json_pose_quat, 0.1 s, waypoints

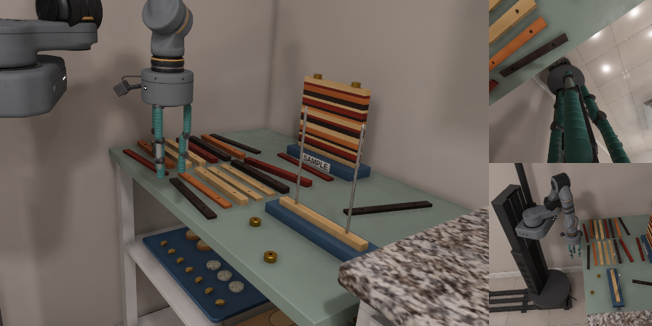R 371 -65 121, -1 0 -100, 52 -85 -1, 44. Base. Camera 312 -924 442, 24 91 -34, 97 -23 5
{"arm": {"position": [0.371, -0.065, 0.121], "rotation": [0.003, -0.963, -0.271, 0.004], "gripper": 0.044}, "base": [0.000, 0.000, 0.000]}

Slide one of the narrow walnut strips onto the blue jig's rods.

{"arm": {"position": [0.384, -0.039, 0.110], "rotation": [0.002, -0.956, -0.293, 0.003]}}
